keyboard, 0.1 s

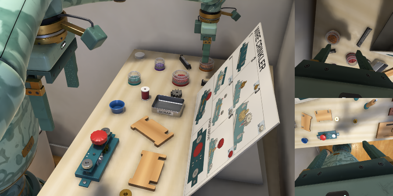R -154 327 433, 0 100 0, -15 0 -99, 110. L 191 535 970, -1 100 0, -15 0 -99, 77. Base. Camera 622, -1 60 80, 100 2 0

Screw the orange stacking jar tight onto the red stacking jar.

L> d4 f4 w9
